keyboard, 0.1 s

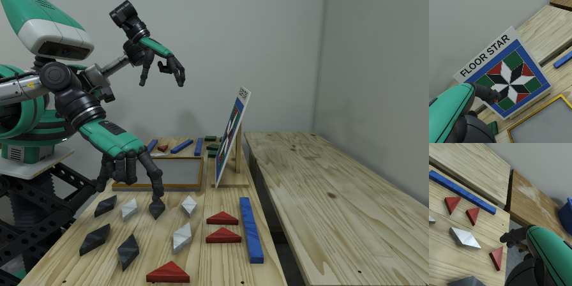R -160 223 466, 0 100 -4, 97 -1 -23, 96, tips 15 -12 123, 23 106 124, 6 106 125, -10 40 66, -21 39 60. L -163 50 857, 0 100 0, -100 0 1, 96, tips 15 12 123, 23 -106 124, 6 -106 125, -10 -40 66, -21 -39 60. Base. Camera 1155, 0 27 96, 100 0 0

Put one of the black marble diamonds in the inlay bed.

R> a1 f5 s2
